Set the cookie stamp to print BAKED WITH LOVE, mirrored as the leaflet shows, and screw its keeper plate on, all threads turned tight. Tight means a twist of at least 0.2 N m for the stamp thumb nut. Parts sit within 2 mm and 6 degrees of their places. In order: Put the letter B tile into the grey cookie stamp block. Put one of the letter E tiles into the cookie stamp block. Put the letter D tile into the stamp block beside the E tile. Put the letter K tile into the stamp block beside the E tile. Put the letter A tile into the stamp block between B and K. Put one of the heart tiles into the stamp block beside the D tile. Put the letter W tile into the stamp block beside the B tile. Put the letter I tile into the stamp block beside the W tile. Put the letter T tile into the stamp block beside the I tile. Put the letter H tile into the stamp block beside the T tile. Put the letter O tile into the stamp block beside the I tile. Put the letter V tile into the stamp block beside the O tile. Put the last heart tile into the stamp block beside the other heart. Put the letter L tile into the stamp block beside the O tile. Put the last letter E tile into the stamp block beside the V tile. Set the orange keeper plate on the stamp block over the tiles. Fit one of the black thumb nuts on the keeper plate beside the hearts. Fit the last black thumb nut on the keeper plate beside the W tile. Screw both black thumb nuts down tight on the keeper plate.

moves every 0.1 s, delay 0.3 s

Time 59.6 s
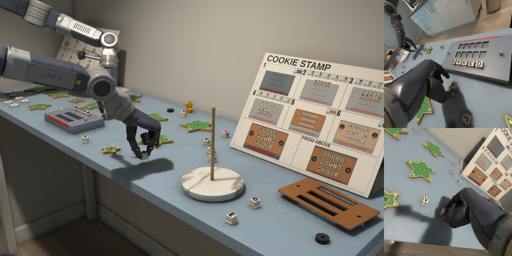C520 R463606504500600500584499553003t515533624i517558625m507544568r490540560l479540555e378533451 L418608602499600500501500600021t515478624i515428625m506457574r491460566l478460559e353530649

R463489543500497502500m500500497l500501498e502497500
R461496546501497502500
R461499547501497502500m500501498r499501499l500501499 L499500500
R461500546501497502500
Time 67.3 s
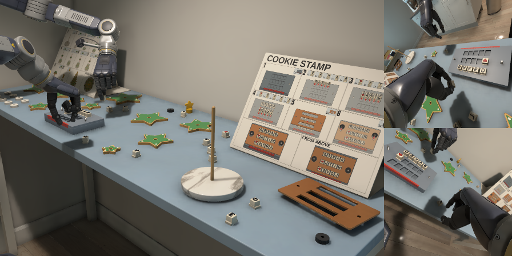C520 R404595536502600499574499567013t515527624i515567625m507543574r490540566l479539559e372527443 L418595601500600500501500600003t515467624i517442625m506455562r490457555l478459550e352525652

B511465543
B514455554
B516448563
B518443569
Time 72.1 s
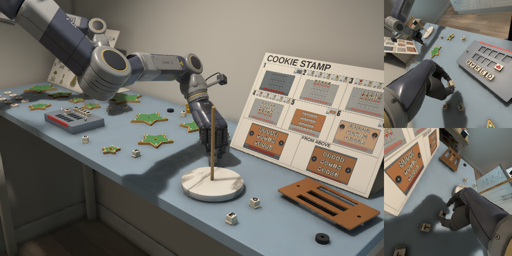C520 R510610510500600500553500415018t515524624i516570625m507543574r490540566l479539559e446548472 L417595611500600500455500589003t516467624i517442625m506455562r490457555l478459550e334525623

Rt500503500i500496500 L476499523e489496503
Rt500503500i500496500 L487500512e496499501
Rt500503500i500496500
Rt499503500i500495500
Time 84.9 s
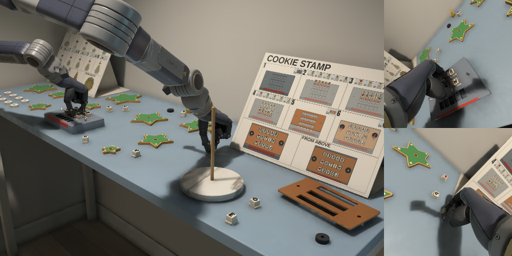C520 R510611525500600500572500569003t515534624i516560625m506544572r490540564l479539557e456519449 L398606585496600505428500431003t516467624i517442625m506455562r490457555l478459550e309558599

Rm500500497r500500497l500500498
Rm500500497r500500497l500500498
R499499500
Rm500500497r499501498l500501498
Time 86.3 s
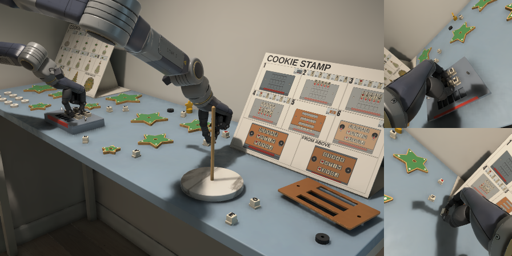C520 R509602525500600500572500569003t515534624i516560625m506545563r490542556l478541551e457513446 L398606585499600504428502430004t516467624i516440626m506455562r490457555l478459550e307558599

R448494528500500502500e498516504 L498489500t500504500i500496499m500500502r500501502l500501501
R446499530e499522510 L499483500i499496499m500501507r500504504l500501503
R447500529500500502500e500522513 L499480502i499497500m500501509r500501505l501502506
R447500529e500523517 L495482510t499501500m500501507r500501503l500500504
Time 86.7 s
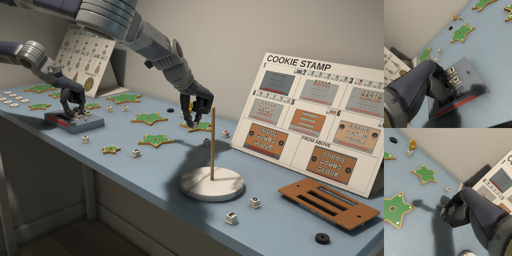C520 R491595535498600500572501569003t515534624i516560625m506545563r490542556l478541551e456515445 L397604585499600504428502431010t516471624i516437625m506455563r490457556l478459551e307557599

R446500529501500502500e500524522 L489486521t499501501m500501504r500500506l500500502
R445499529e501523527 L482492536m500500502r500501505l500500502
R446499529500500501500e501522532 L476496547m500500502
R447499529500500502500e500522536 L473499553m500499502r500500502
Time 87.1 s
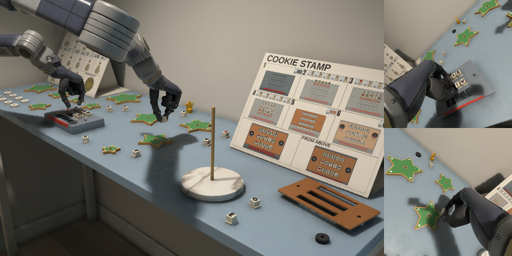C520 R468595548495600501572503569003t515534624i516560625m506545563r490542556l478541551e455525452 L395596589499600504428502431013t515473624i516433625m506457572r490459562l478460556e304555602

R447500529e498522539 L473500554l501500502e462467510
R447500528500500502500e495521543 L474499554e466467508
R447500528e492519546 L474499553e471469505
R447500527500500502500e489518548 L475499551e476471504
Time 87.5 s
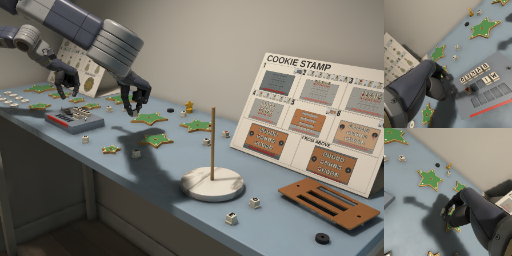C520 R448595559493600501572504569003t515534624i516560625m506545563r490542556l478541551e456532463 L386596608499600504428502431013t515473625i516433625m507457574r490460566l478460557e292546606

R447500527e486516549 L476499548l500501501e482473505
R447500528501500501500e482513549 L480499539e488477504
R447500528501499502500e478510549 L486499528
R449500526e476508546 L493499514
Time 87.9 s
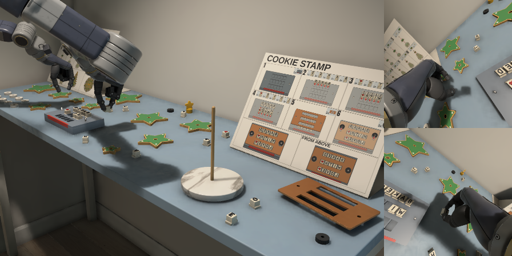C520 R422595574491600501572506569003t515534624i516560625m506545563r490542556l478541551e450543488 L374596634499600504428502431013t515473625i516433625m507457574r490460566l479461559e277529610

R453503523501500502500e475506542 L498499503
R466508517
R480512509t503516495
R492508503
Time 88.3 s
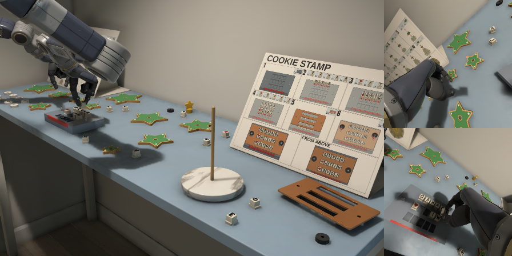C520 R400596586488599502572507569003t515534624i516560625m506545563r490542556l478541551e440546508 L370596642499600504428502431013t515473625i516433625m507457574r490460566l479461560e275525611

R498503500
hold
hold
hold
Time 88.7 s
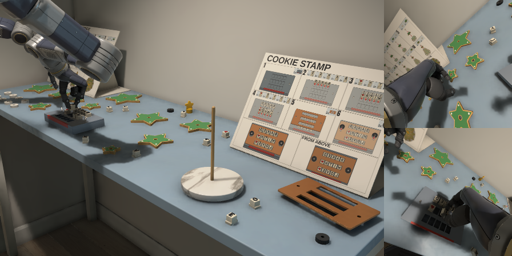C520 R394600589488599502572507569003t516534624i516559625m506545563r490542556l478541551e436548512 L370596642499600504428502431013t515473625i516433625m507457574r490460566l479461560e275525611

hold
R500499498
R501499497 L501499498
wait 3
R500507499500501499500 Lt500504499i499496500
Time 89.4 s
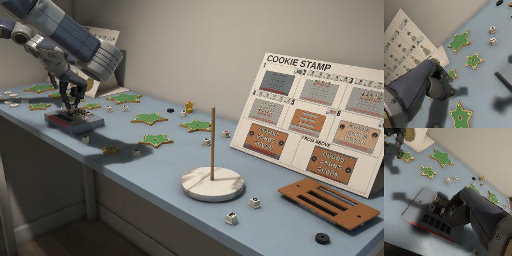C520 R394600589488599502572507569003t516534624i516559625m506545563r490542556l478541551e437548512 L370596642499600504428502430013t515473625i516433625m507457574r490460566l479461560e275525611

R500513498 Lt500505499i499495500
R500512498500501499500 Lt500504500
R501508499 Li500498500
R502504499
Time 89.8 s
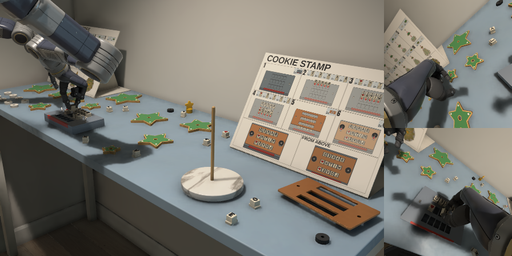C520 R395602588489599502572507569003t516534624i516559625m506545563r490542556l478541551e436549511 L370596642499600504428502431016t515475624i515431625m507456574r490460566l479461560e276525611

R503501498500500499500
R501500499499499495500
R497501499499499491500
R497503499499500491500e492495516
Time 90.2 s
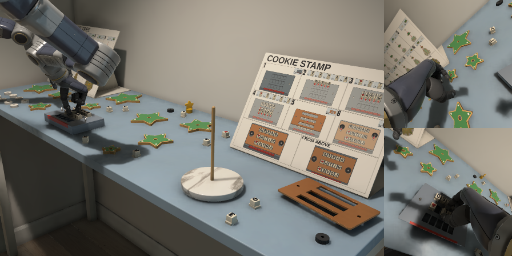C520 R395605589489599502573506568003t516534624i516559625m506545563r490542556l478541551e435550511 L370596642499600504428502431021t515478624i515428625m507456574r490460566l479461560e276525611

R498503499499500494500
R499502499
hold
hold
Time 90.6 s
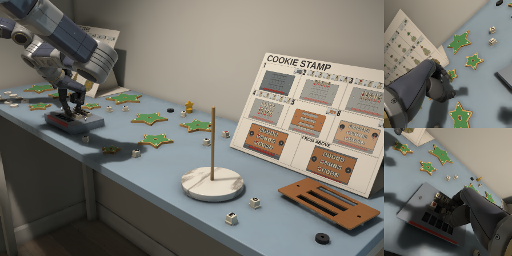C520 R395606589501600500573499569003t516534624i516559625m506545563r490542556l478541551e433548516 L370596642499600504428502430021t515478625i515428625m507456574r490460566l479461560e276525611

hold
Rt501512496i501488496
Rt500504499i500496499
Rt500499500i500501500
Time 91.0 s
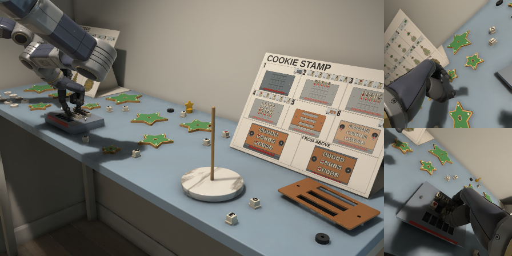C520 R395606588502600500572499569003t517534624i516560625m506545563r490542556l478541551e432548516 L370596642499600504428502431021t515478625i515428625m507456574r490460566l479461560e276525611

Rt500498500i500502500
Rt500497500i500503500
Rt500496500i500504500
Rt500494500i500505500m500498503r500500503l500500503
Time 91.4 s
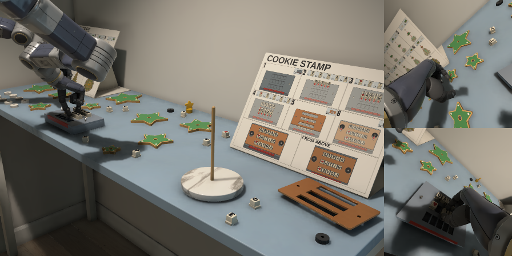C520 R395606589501600500572499569005t516533624i516561625m506545563r490542556l478541551e432548516 L370596642499600504428502431021t515478625i515428625m507456574r490460566l479461560e276525611

R499500499t499494500i499505500m500499507r500499504l500499503
Rt499494500i499506500m500499507r500498507l501498506
R500500499t499496501m500500503r500499504l500499504
Rt499500501i499505501m500500502r500500504l500500503
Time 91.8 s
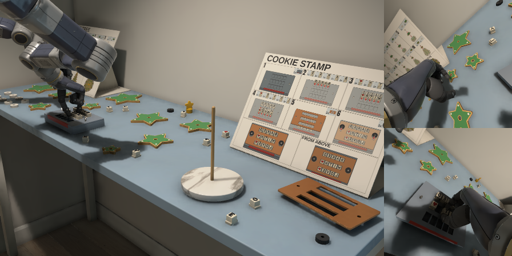C520 R395606588501600500572499569009t516530624i516564625m506544564r490542557l478541551e432548516 L370596642499600504428502431021t515478625i515428625m507456574r490460566l479461560e276525611

R501499499i499505501m500500502r500500502l500500502
R501497499t500502500i499505501m500499503r500500502
R502493500i499505501m500500502r500500502
R501488500m500500502l500500501
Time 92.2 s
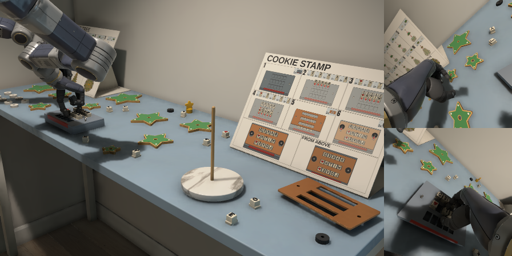C520 R394606588501600500572499569015t515525625i515566625m506543570r490541564l478540557e432548517 L370596642499600504428502431021t515478625i515428625m507456574r490460566l479461560e276525611

R500483499i499501501m500501502r500499501
R501480497i500497500 L501499496500501500500
R508482489i500496500 L507499487500506500500
R517486480i501496499e517496484 L515499476500513500500
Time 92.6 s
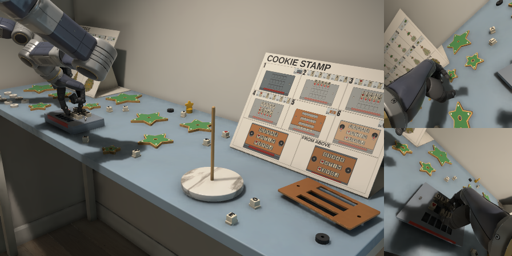C520 R395603589501600500573499569016t515526625i515571626m506543573r490541566l478540559e433547517 L370596642499600504428502431021t515478625i515428625m507456574r490460566l479461560e276525611

R529492468e525497468 L524498464500521500500
R539496459e529497453 L531499454499526500500
R543499454e529494445 L534499448499529500500
R543500454e527488442 L535499446499531500500
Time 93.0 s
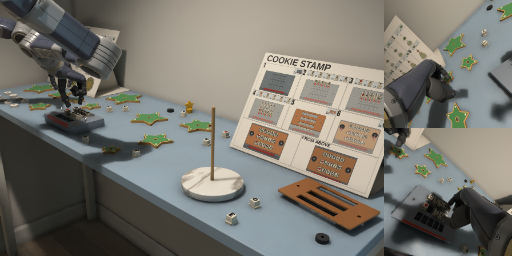C520 R398596585502600500572499569014t515527625i515568626m507543574r490540566l478540559e437546513 L373596637500600504422502438021t515478625i515428625m507456574r490460566l479461560e277524612

R543500454e524481440 L535499447499531500500
R543499454e519475437 L534499448499530500500
R543500454e514469437 L534499447499531500500
R541500455e508466440 L532500447499532500500
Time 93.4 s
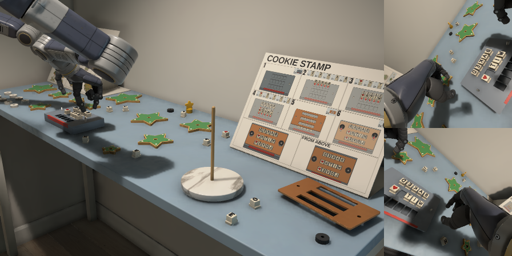C520 R418595564501600501572498569014t515527625i515567625m507543574r490540566l478540559e453541483 L390595613501600502402501482021t515478625i515428625m507456574r490460566l479461560e294516624

R535500462e503469451 L525500454499529500500
R528499470e499474463 L517499461500526500500e559469500
R523499474e497476469 L514499466500525499500e539492496
R520499477e496478474 L511499464499528500500e518526495
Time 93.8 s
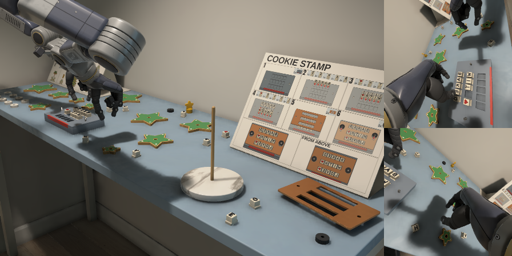C520 R436596544502600500572499569014t515527625i515567625m507543574r490540566l478540559e456527457 L404596590501600501404500529021t515478625i515428625m507456574r490460566l479461560e322504630

R518499480e496481479 L508499459499533500500e508546492
R514499484 L507499455499537500500
R508500491 L507500452500540500500
L508503450500542500500e547523477
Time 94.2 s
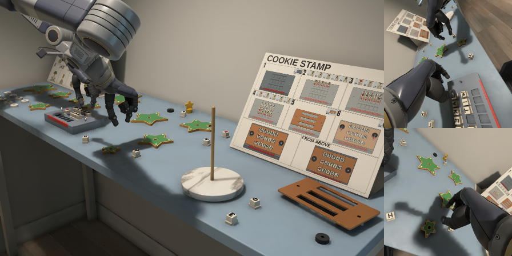C520 R446595534501600500572499569014t515527625i515567625m507543574r490540566l478540559e455520447 L410596577500600501420500560021t515478625i515428625m507456574r490460566l479461560e333505629

L508513453500540500500e551521470
L506523462500533500500e543522468
R498499500 L502528480500518500500e524522476
L499526495e507516488
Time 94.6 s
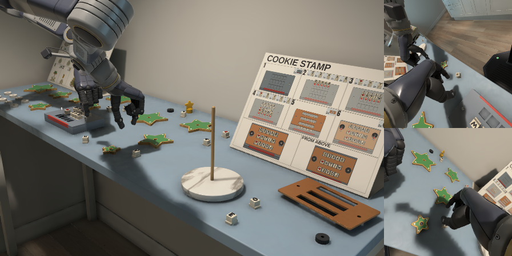C520 R450596530501600500572499569014t515527625i515567625m507543574r490540566l478540559e454515442 L414597554500600500474500597021t515478625i515428625m507456574r490460566l479461560e353521618

L497515501
hold
hold
hold
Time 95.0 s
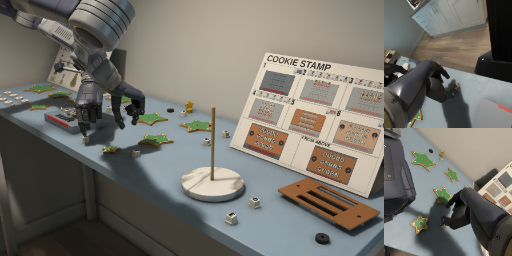C520 R450596530501600500572499569014t515527625i515567625m507543574r490540566l478540559e454516442 L415608546499600500497500600021t515478625i515428625m507456574r490460566l479461560e359528611

hold
hold
R498499501 L499499501
hold
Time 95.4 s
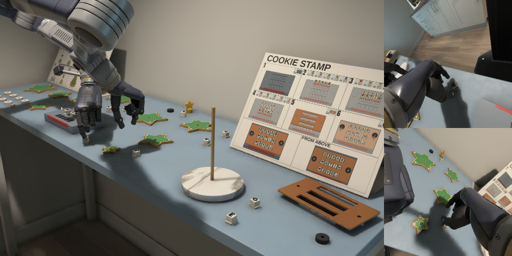C520 R450596530501600500572499569014t515527625i515567625m507543574r490540566l478540559e454515442 L415608546500600500497500600021t515478625i515428625m507456574r490460566l479461560e358528611

L498499501
hold
hold
R498487500t500498500i500502500 L498507500500501500500t500497500i500501500
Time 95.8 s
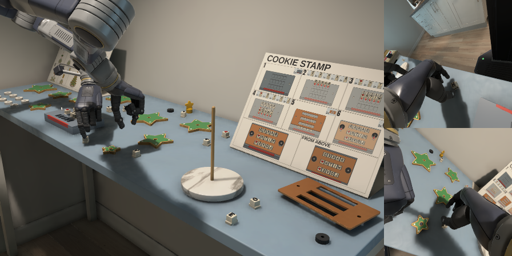C520 R450595530501600500572499569014t515527625i515567625m507543574r490540566l478540559e454516442 L415608546500600500497500600021t515478625i515428625m507456574r490460566l479461560e358528611

R499473500t500495500i500505500 L497514500t500494500i500505500
R500459500e505470500 L497511500t500494500
R499449500e505459502 L498504500t500495500i500505500
R498443500e503451500 Lt500495500i500505500e500500500
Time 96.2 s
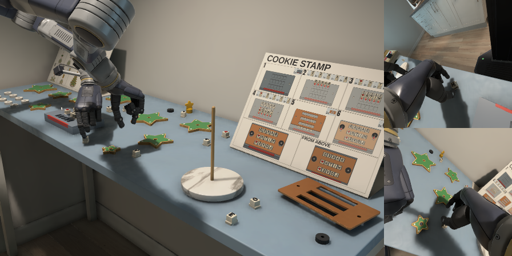C520 R450592530501600500572499569015t515526625i515568625m507543574r490540566l478540559e454512442 L415610546499600500498500600019t515477625i515429625m507456574r490460566l479461560e358530610

R499441499e496449497 Lt500496500i500505500
R504441494500501500500e486447489 Lt500496500i500505500
R510446488e476462475 Lt500495500i500505500
R522461476500501500500e464478462 L499500500t500495500i501505500
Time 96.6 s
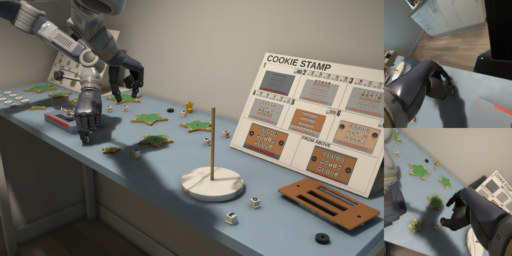C520 R450569530502600500572499569021t515522625i515572625m507543574r490540566l478540559e455492440 L414612546500600500498500600009t515470625i515435625m507456574r490460566l479461560e358531610

R534477465500502500500e458495457 Lt500497499i500503499
R541490459500503501500 Lt501491497i502509497m500500498r500500498l500499498
R543497457500504501500 Lt502485494i503515494m500500497r500500497l501500497
R543500457500503500500 L499498500t502483494i503516494m500500497r500500497l501499497
